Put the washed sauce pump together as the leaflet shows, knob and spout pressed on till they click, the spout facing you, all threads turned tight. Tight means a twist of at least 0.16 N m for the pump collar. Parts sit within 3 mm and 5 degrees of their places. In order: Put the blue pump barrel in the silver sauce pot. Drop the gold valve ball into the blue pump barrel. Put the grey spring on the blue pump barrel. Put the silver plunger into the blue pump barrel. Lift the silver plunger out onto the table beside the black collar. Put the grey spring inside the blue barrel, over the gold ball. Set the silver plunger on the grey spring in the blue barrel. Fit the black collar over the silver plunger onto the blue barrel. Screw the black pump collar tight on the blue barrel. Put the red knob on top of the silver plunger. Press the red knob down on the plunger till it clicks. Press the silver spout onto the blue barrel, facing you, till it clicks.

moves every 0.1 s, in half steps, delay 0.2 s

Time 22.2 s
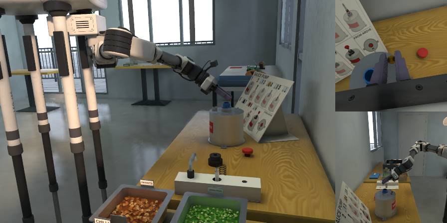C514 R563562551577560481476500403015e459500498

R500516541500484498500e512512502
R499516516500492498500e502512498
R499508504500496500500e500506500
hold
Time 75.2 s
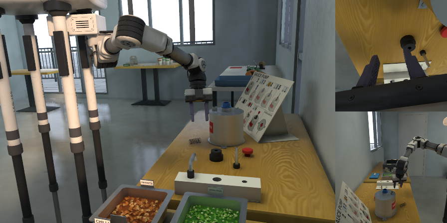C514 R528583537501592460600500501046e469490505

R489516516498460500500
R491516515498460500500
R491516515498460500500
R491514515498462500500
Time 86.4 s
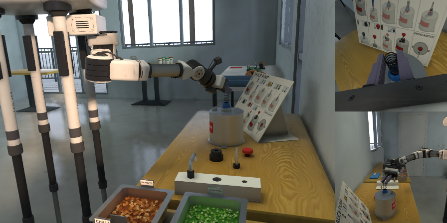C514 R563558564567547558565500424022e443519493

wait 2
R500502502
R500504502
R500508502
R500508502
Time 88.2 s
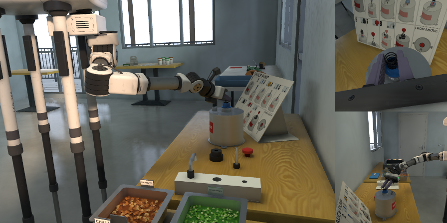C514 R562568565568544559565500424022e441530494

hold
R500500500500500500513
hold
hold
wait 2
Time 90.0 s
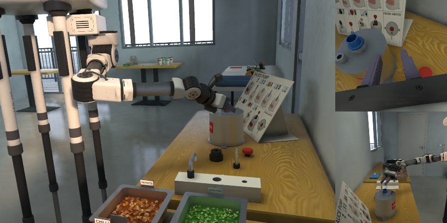C514 R559572533570551550558500418035e429535494

R485544397495512507500
R481546399495510507500
R479548400495510507500
R477546408497510507500
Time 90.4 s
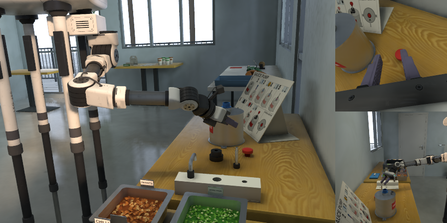C514 R556582512571555543552500414035e425539495

R477542420497510507500
R480536437497508506500
R484530456497504504500
R490522476
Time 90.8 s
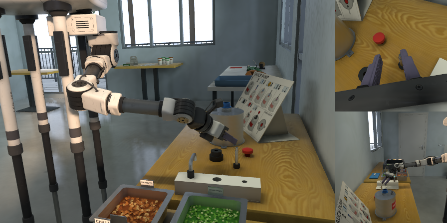C514 R551590494571560537546500411035e424541496

R496510489500502502500
hold
R500500500
hold
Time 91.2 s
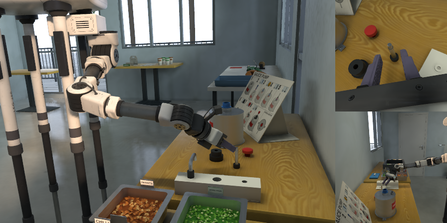C514 R550594489571561535544500410035e424543497

R504502503
R513510509
R524518513
R531526516
R531526516
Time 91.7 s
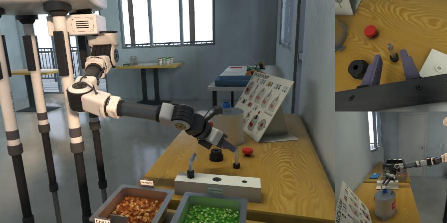C514 R550595490571561535544500410035e424543497

R528522516
R520516510500500500465
R513510507
hold
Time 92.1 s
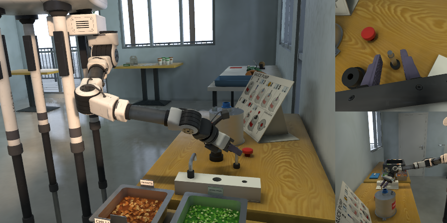C514 R557600493571561535544500410035e430546497

hold
R500500500
hold
hold
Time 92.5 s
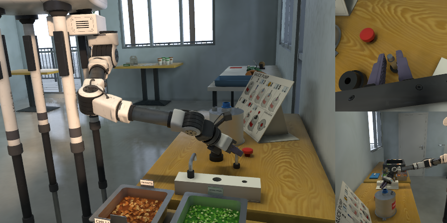C514 R558601494571561535545500410013e432546498

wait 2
R500478500
R500456500
R500436502
R498432510500502500500
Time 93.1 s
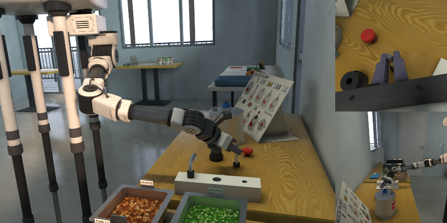C514 R558599494571561535544500410011e432546497

R497430534500506500500
R498430561500508498500
R498430583500510498500
R499432591500512500500
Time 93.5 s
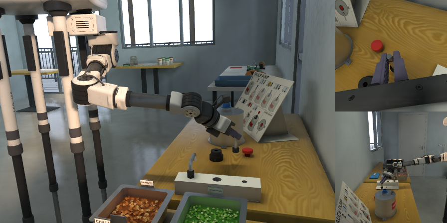C514 R558585498572562533542500409011e429537495

R501434598500512500500
R503438600500512500500
R503440602502512500500e535364507
R502440604502510500500e535402511
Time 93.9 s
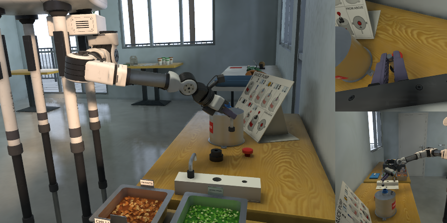C514 R558571517575561527534499406011e427518492

R506442605502510500500e529466506
R508444604502512500500e531516500
R513448602502514500500e541532498
R513454600502514500500e558530503
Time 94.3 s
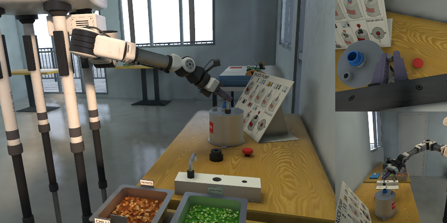C514 R559559537576561521527499404011e433498493

R514468594500512500500e570528507
R514484584500510500500e573526512
R511506559e555526511
R506522532502504498500e533524508
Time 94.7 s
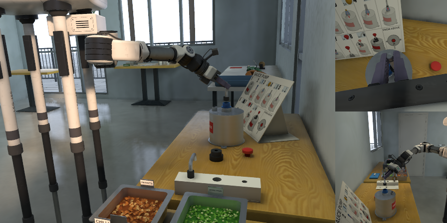C514 R562551557578561514518500402011e444504493

R502520511500504498500e514518503
R501508504500502500500e504508499
hold
hold
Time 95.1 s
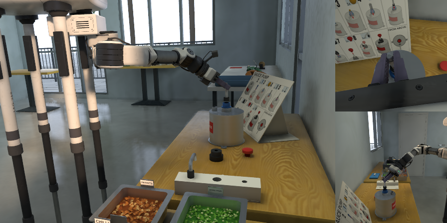C514 R564554563579561512515500401011e452509495

hold
R500508500
R500516500
R502520500
R502518500
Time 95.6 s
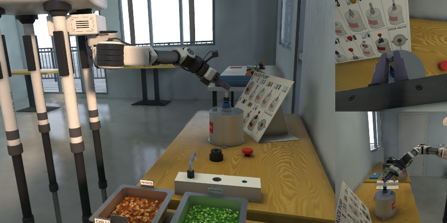C514 R564555564578561512515500401011e452509495

R500526500
R500536500
R500542498
R502542500502500502500
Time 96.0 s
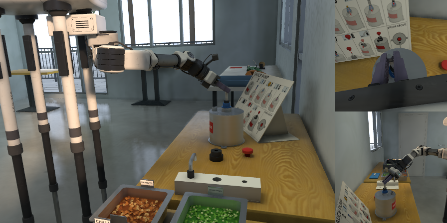C514 R564558564578561512515500401011e453513495

R502530500
hold
hold
R500518500
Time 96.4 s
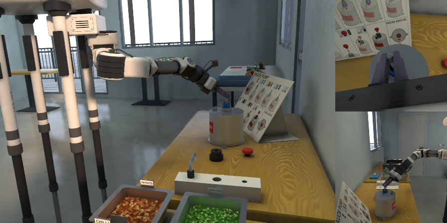C514 R564564564579561512515500401011e452518495

R500524500e504508503
R500530500e504512503
R502536500e506514503
hold
hold
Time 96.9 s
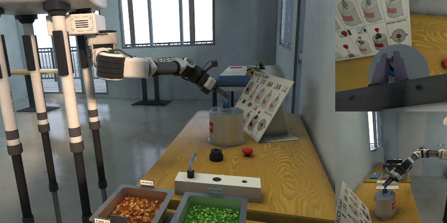C514 R564564564579560512515500401011e452518495

hold
R502526500
R502518500
R502510500
R500504500500500508513
